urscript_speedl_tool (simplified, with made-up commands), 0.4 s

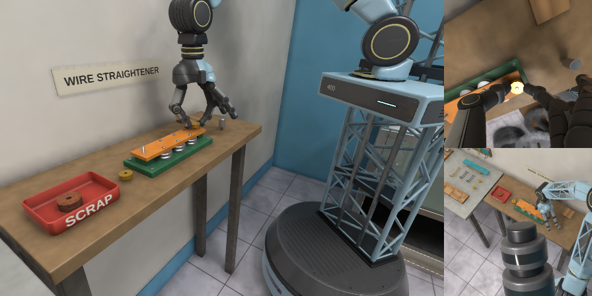R -69 239 678, 3 100 2, 87 -4 49, 23, tips 0 -26 175, 30 115 164, 0 20 177, -30 116 164. Camera 307, 2 43 90, 100 -4 0

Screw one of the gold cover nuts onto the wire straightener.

speedl(in_tool([-0.002, -0.001, 0.001, 0.00, -0.07, 1.80]), a=5)
rq_move(242)
set_thumb([0.000, 0.003, 0.000])
set_index([0.000, -0.024, 0.015])
set_middle([0.000, -0.004, 0.001])
set_ring([0.000, -0.023, 0.015])
